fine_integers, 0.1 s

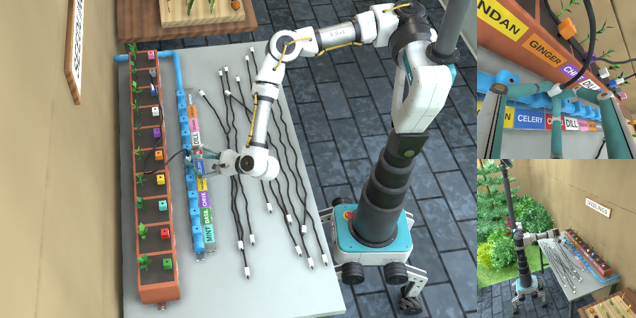R 706 16 867, 84 -42 -35, -27 -88 39, 9, tips 0 -12 197, -5 8 193, -9 5 197. Base. Camera 544 1156 2294, 0 -62 -78, -100 0 0
70625,1622,86677,22447,-315,13987,873,0,-1203,19723,-516,794,19312,-935,540,19707,0,0,0

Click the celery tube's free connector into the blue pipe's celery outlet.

70494,1570,85308,22500,-321,13971,7738,0,3287,17330,-4370,-2535,15940,4560,-2571,15608,0,-12,1
